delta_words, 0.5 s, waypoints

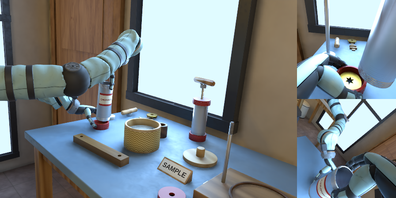R -155 192 962, -7 100 5, -74 -9 67, 49, tips 13 6 105, 18 68 105, 3 68 106. L -181 368 1008, 69 64 -34, -44 0 -90, 62, tips 13 -4 105, 18 -77 106, 3 -78 105. Base. Camera 387, 2 24 97, 100 -7 0

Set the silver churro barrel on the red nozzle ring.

R left 9 down 12 away 38 tipaway 1 ccw 5 close 15t501519498i499488499m500494498 L right 0 close 15t501479498i499514500m500507500 B500500500
